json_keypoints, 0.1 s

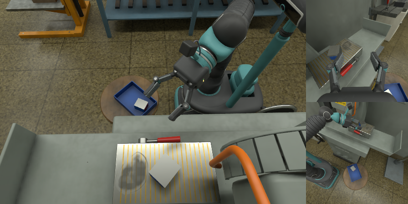R 428 504 1106, 70 60 -39, 65 -76 0, 74. Camera 440 701 1485, 1 -48 -88, -100 1 -2
{"arm": {"points": [344.1, 431.6, 1152.5, 396.9, 539.3, 1105.5, 458.3, 468.5, 1105.6]}}

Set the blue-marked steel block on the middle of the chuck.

{"done": true}
